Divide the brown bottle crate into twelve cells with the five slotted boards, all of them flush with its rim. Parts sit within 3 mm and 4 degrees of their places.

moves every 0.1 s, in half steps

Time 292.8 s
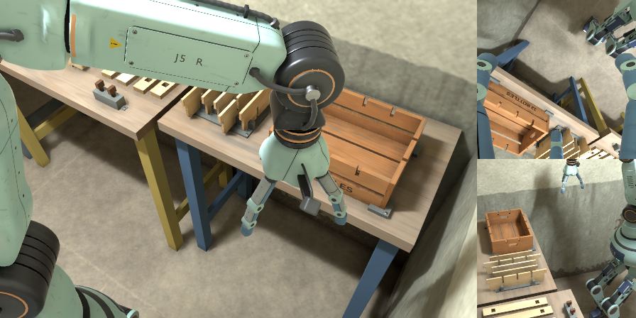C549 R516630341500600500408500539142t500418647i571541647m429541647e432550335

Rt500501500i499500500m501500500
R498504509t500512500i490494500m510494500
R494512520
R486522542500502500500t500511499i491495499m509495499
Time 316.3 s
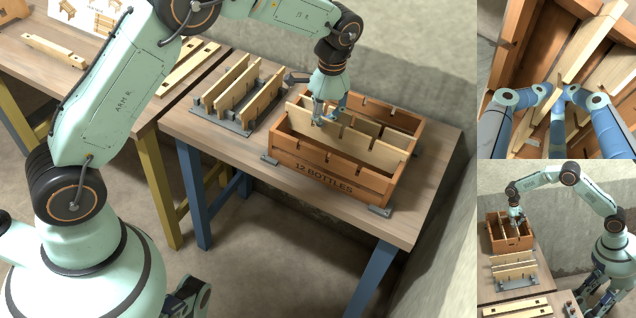C549 R548674431500600497557502582002t500487646i505505646m495505645e477576399

R503506504
R502502502500496500500
R500502502
R500506500
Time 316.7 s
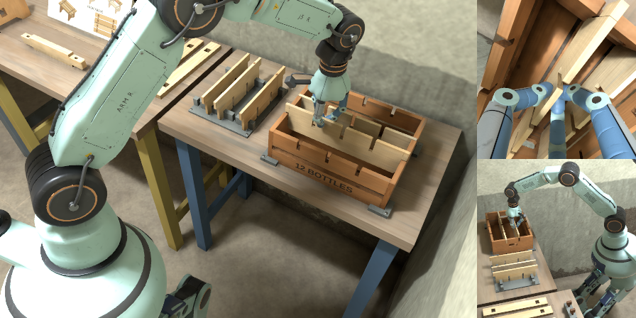C549 R549675432500600498553502584002t500487646i505505646m495505645e478577399

R498510498
R498514498498502498500
R498518500497502496500
R498520500
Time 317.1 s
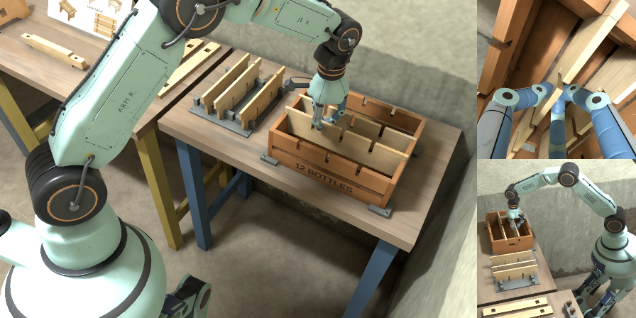C549 R549678432501600497554503584002t500487646i505505646m495505645e478578400

R498518500500500498500
R498514500
R500510500
hold
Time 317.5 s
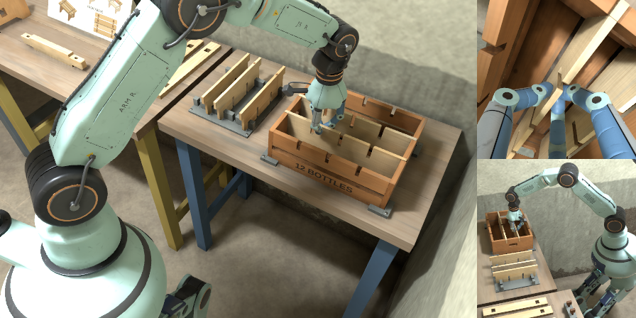C549 R548681432502600496554502584002t500487646i504505646m495505645e479578401

hold
Rt500521488i476484480m523485481
Rt500508497i491494495m509494495
Rt500499500i501500500m499500500
Rt500497500i503501500m497501500
R500502500t500495499i504502499m496502499
Rt500492499i510504499m491504500
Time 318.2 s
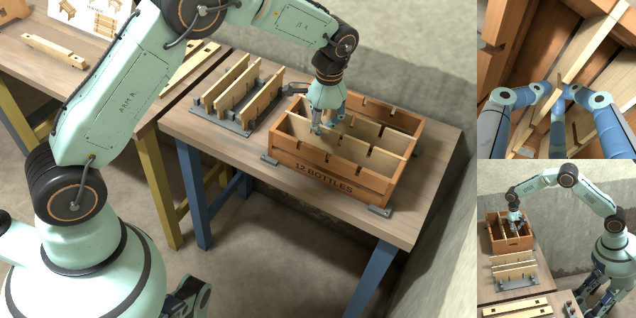C549 R548682432502600496554502584009t500484646i507507646m492507645e479578401

Rt500492500i512504500m490504501
Rt500498501i509503501
Rt500502501i504501501m496501501
Rt500503500
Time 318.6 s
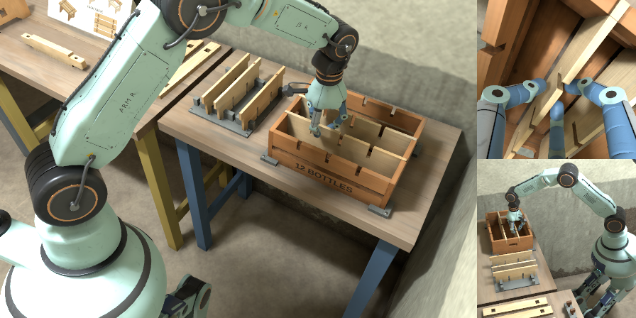C549 R548682432502600496554502584025t500479647i518510646m483510646e479578401

hold
hold
R500484500
R496466501t500498500i501501500m499500500
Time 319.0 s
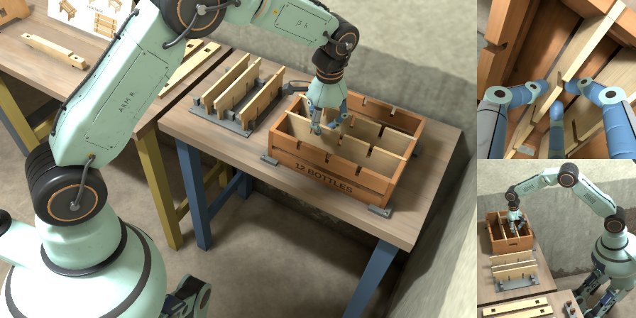C549 R548679432502600496554502584024t500480646i518510647m483510646e479578400

R486446509500492500500
R473438518500482500500
R458456527500474502500
R448482533500468502500
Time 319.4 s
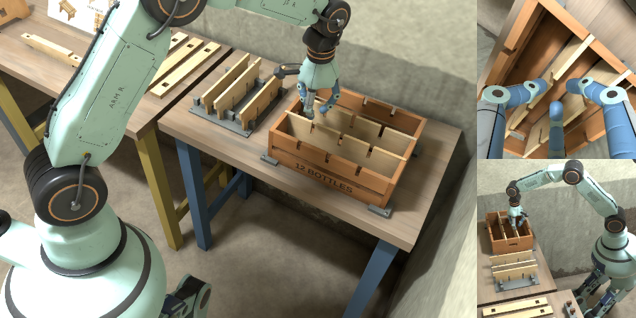C549 R541669437502600497541502591027t500478646i518511647m482510647e472572399

R442498536500464502500
R442500536500462502500
R442500536503464504500
R442500536503464504500
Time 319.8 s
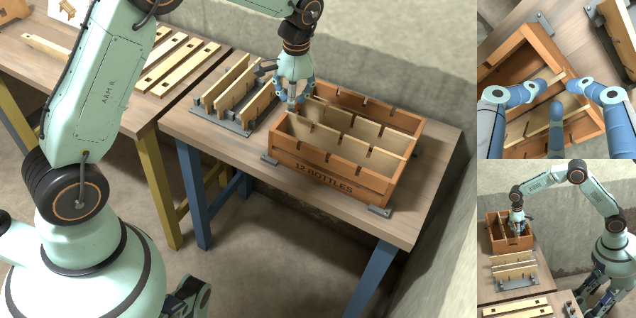C549 R528669444501600498514501599027t500478646i519511647m482510647e465568401

R442500536500464502500
R442500536500464502500
R442500536500464502500
R444500536501464504500
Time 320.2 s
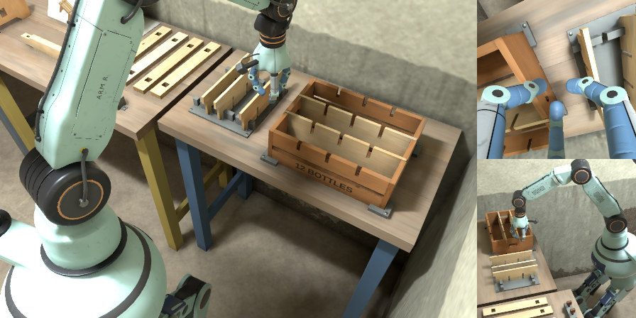C549 R516669452500600499486501599027t500478646i519511647m482510647e459566402

R444500536501464504500
R442500536500464502500
R440500537500464502500
R442502536498464502500
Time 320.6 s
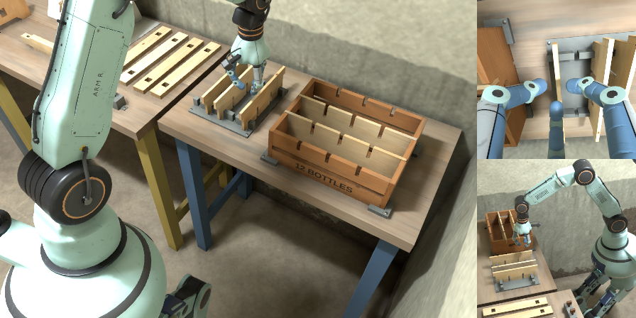C549 R504669459499600499463501593027t500478646i519511647m482510647e454564404

R442506538498464502500
R442508538501464504500
R442512536501462504500
R442514536498464502500
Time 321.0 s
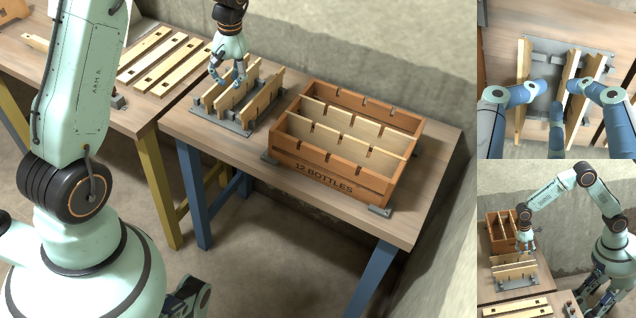C549 R490671468498600497436501577027t500478646i519511647m482510647e450565407

R444516536498466502500
R448518533500466502500
R455516528500470502500
R464512522500478502500
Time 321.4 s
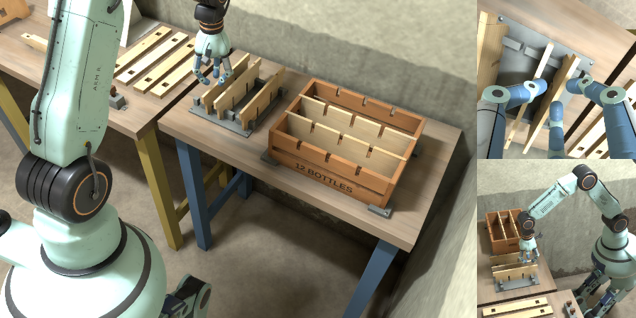C549 R479675474497600496420500560027t500478646i519511647m482510647e447566412

R477508515500486502500
R486506509500492500500
R495504505500496500500
R498502500
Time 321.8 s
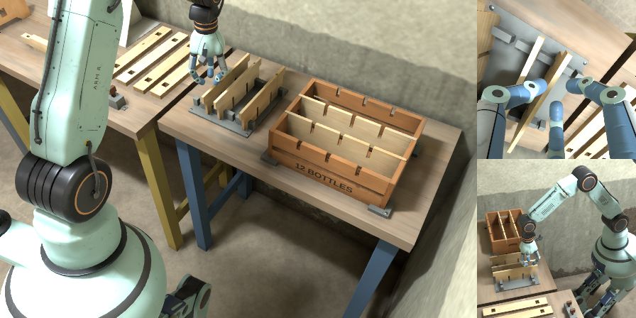C549 R476676476497600496416500555027t500478646i519511647m482510647e446567413

hold
R500498500
R500500500
R500510500
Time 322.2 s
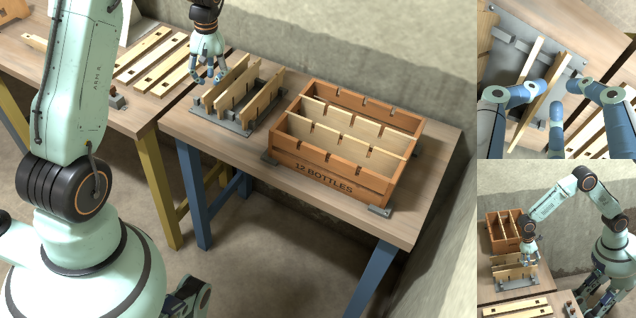C549 R476676476497600496417500555027t500478646i519511647m482510647e446567413

R502520500
R502528502
R502530502t500505500i496497500m504498500
R500532500
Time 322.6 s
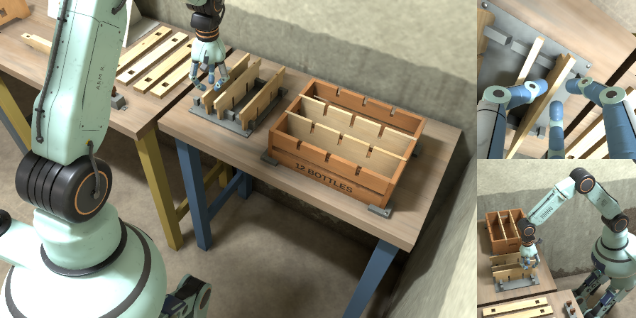C549 R477682476497600496417500555023t500480646i517510647m483510647e447569415

R500530500i496497500m504498500
R500522500t500505500i495497500m504498500
R500514500t500505500i495497500m504498500
Ri495497500m504498500
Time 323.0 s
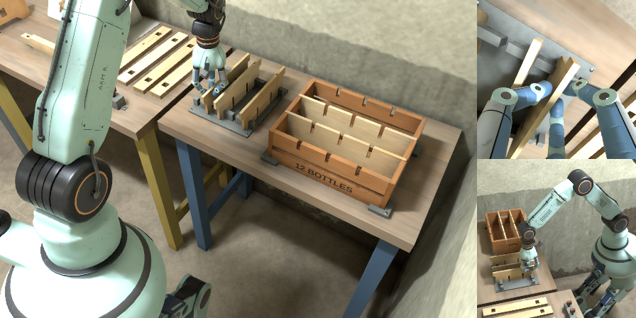C549 R477686476497600496417500555013t500486647i512507647m487508647e448571417

Rt500499500i499500500m505497500
Rt500499500m505497500
Ri501500499m505496499
Rm506496499
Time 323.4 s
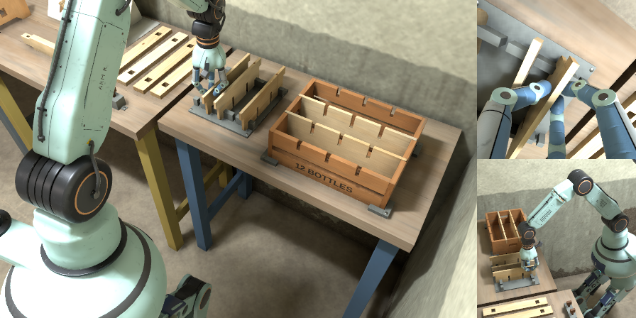C549 R477686476497600496417500555011t500484647i512507647m492506647e448571417

Rt500502499i499499499m502498499
Rt500512494i486491492m514491491
Rt500522487i474485481m525485479
Rt500529481i469482473m531480469
